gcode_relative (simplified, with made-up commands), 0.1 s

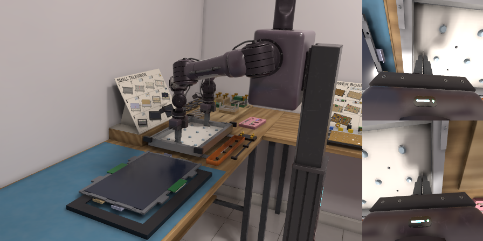R 505 -411 20, 0 0 -100, 1 -100 0, 2. L 502 -64 20, -1 0 -100, 0 -100 0, 2. Base. Camera -223 1308 604, 44 -85 -29, -88 -47 3

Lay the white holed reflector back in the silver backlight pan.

T1 G91 G1 X0.0 Y0.0 Z0.0 A0.0 B0.0 C0.0 S20.0
T2 G91 G1 X0.0 Y0.0 Z0.0 A0.0 B0.0 C0.0 S20.0
